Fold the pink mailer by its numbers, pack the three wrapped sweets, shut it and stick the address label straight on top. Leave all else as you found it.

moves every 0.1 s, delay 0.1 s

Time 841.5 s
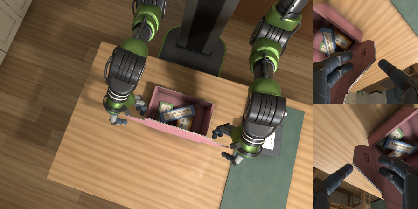C579 R478684279521596479581496559045t500469646i512531647m488531647e494672376 L550684255472596495530504405045t500531646i512470647m488470647e591672345

hold
R500498501 L500499501
L499499501
hold
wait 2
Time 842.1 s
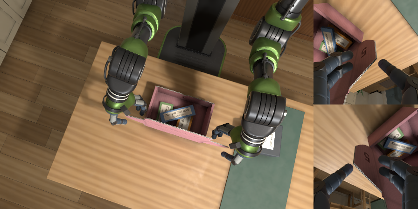C579 R478684279521596479581496559045t500469646i512531647m488531647e494672376 L550684255472596495530504405045t500531646i512470647m488470647e591672345

Rt500505500i500496500m500495500 Lt500496500i500505500m500505500
Ri500495500 Lt500495500m500506500
Rt500505500i500495500m500494500 Lt500495500i500505500
Rt500505500i500495500m500494500 Lt500495500i500505500m500506500
Rt500505500i500495500m500494500 Lt500495500i500505500m500506500
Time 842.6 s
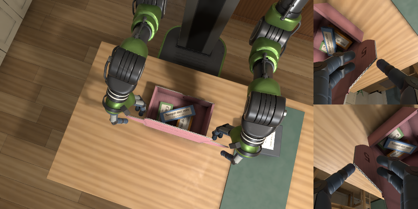C579 R478684279520596479581496559035t500474646i512526647m488526647e494672376 L550684255472596495530504405035t500527646i512474647m488475647e591672345

Rt500505500i500495500m500494500 Lt500495500i500505500m500506500
Rt500505500i500495500m500494500 Lt500495500i500505500m500506500
Rt500505500i500495500m500494500 Lt500495500i500505500m500506500
Rt500505500i500495500m500494500 Lt500495500i500505500m500506500
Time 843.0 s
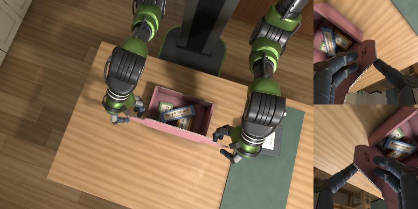C579 R478684279521596479581496559023t500479646i512521647m488519647e494672376 L550684255472596495530504405023t500521646i512480647m488482647e591672345

Rt500505500i500495500m500494500 Lt500495500i500505500m500506499
Rt500505500i500495500m500494500 Lt500495500i500505500m500502499
Rt500503500i500495500m500494500 L501499501t500495500i500505500
Rt500500499i500495500m500499499 Lt500499500i500506500
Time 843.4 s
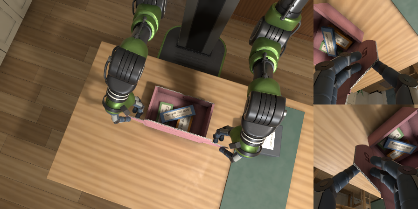C579 R477684279521596479581496559013t500484646i512515647m488514647e494672376 L550684256472596495530504405013t500516646i512486647m488485647e591672345

Ri500495500 Lt500501500i500506500
Ri500495500 Li500506500
Ri500495500 Li500506500
R500499502t500499500i500495500 Lt500494498i500503498m500504499
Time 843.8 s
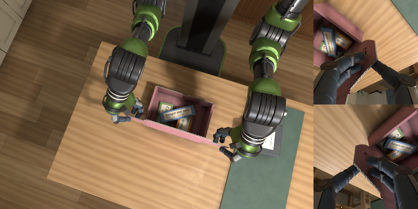C579 R478684279521596479581496559011t500483645i512510647m488514647e494672376 L550684255472596495530504405010t500516646i512492647m488485647e591672345

Ri500499500 Lt500487495i500508496m500510497
Rt500509497i500494497m500492497 Li500506496
Rt500518492i500488493m500485494 Lt500490495i500505497m500511496
Rt500521490i500486492m500484493 Lt500490495i500505497m500513494
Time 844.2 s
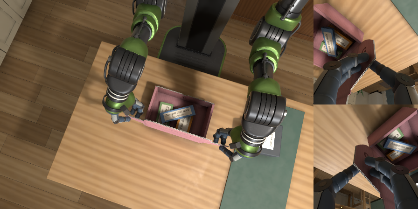C579 R477684279521596479581496559006t500485644i512505645m488512646e494672376 L550684256472596495530504405002t500510644i512498644m488486647e591672345

Rm500483492 Lt500487494i500507497m500515494
Rt500517492i500490495m500481491 Lt500486493i500509496m500516493
Lt500484492i500510495m500517493
Ri500489494m500481491 Lt500482490i500512493m500519491
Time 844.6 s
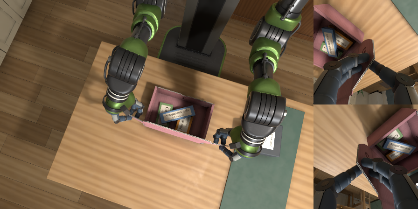C579 R478684279521596479580496559000t500489643i512501643m488511645e494672376 L550684255471596495530504405000t500510643i512498644m488487646e591672345

Rm500480491
Lt500481490i500513493m500519491
R500499501
R501499502499502500500 L501498503500498501500
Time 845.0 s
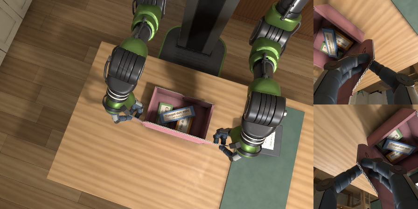C579 R478684279521596479580496559000t500489643i512501643m488511645e494672376 L550684256471596495530504405000t500509643i512498644m488488646e591672345

R505499509498508498500 L502499510500492503500
R509499517497515495500 L503499519501485506500
R512500520498520493500 L503500524502480507500
R514500519498521492500 L501499524503479508500
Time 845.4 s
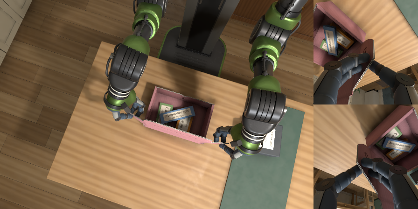C579 R479684281521595476585495553000t500489643i512500643m488510646e495673379 L551684258469595493538505408000t500509643i512498643m488488646e592673347

R515501515499522492500 L498500521504478507500
R514501512500522492500 L495501518504478507500
R514501509500522492500i500488494m500484492 L493502515505478507500
R514501507500522491500 L492501514505478507500t500482491i500514493m500515493
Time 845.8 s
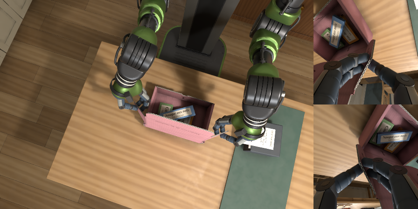C579 R484684287522592467596486525000t500489643i512501643m488508645e498675384 L550684266463592486563514423000t500509643i512498644m488491645e593675354

R515501505500521490500 L491500513506479507500
R515500504500521490500i500486493m500486493 L491500513506479508500
R515500503499521490500 L489500512505479509500i500516491m500513493
R515500500499521490500i500485491m500487493 L487500510505479509500
